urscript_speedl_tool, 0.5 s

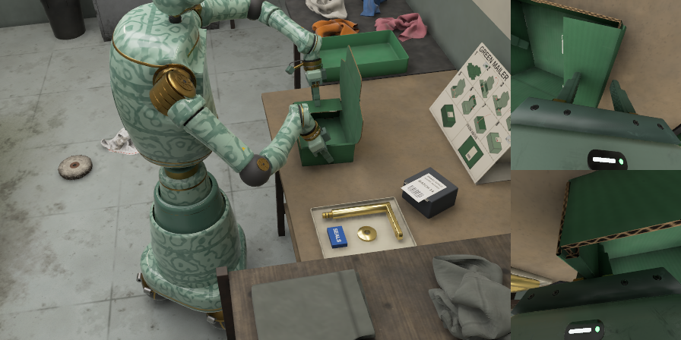R 174 1255 1468, 48 88 3, -7 0 100, 9. L 150 1193 1715, 10 94 -32, -5 33 94, 55. Base. Camera 1282, -4 66 75, 100 6 0

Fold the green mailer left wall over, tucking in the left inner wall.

speedl(in_tool([0.000, 0.000, 0.000, 0.00, 0.00, 0.00]), a=5) # right
rq_move(241) # right
speedl(in_tool([-0.002, 0.012, 0.070, -0.57, -0.54, 0.10]), a=5) # left
rq_move(152) # left
set_base([0.000, 0.000, 0.000])
